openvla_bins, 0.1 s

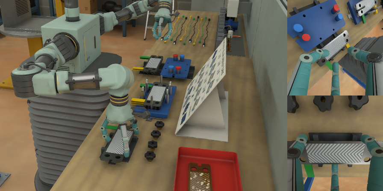R -80 155 1138, -1 89 46, -68 33 -66, 116, tips 0 -81 147, 67 36 147, -36 20 147. L 91 -312 1753, -13 99 -7, -19 -9 -98, 45, tips 0 43 146, 22 -12 147, -21 -10 146. Base. Camera 692, 1 -89 -46

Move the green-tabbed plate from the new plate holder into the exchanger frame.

128 128 128 128 128 128 183 128 128 128 128 128 128 128 128 128 128 128 128 128 128 128 80 128 128 128 128 128 128 128 128 128 128 128 128
